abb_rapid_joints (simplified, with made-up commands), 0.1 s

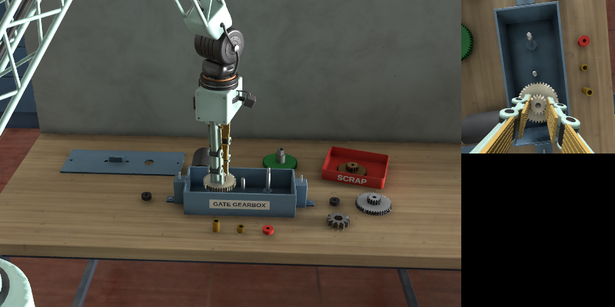R joints 40 36 115 0 30 -115, 551 -444 94, 0 0 -100, -97 26 0, 30. Torso joints 150. Base. Camera -731 -521 884, 87 3 -50, 4 -100 1
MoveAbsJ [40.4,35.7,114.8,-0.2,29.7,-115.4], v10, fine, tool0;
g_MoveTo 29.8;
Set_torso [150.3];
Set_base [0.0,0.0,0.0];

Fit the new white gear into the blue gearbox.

MoveAbsJ [40.4,37.7,115.5,-0.2,26.9,-115.3], v200, fine, tool0;
g_MoveTo 24.6;
Set_base [0.1,0.1,0.0];
